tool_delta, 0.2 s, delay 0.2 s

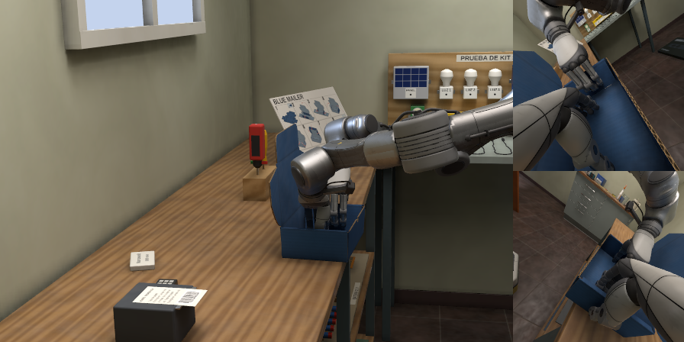R 201 532 1841, 0 100 2, -27 2 -96, 20, tips 16 34 133, 25 70 135, 6 70 134, -11 69 131. L 138 549 1713, -1 100 2, -12 2 -99, 98, tips 10 3 134, 25 -112 135, 6 -111 135, -11 -113 132. Base. Camera 566, -1 21 98, 100 3 0

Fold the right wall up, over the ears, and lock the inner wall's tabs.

R500498511500501500484t503531488i498484495m500494498r500494498 L501503518497502500505t500502499i499500501m498488500r500500500 B500500500
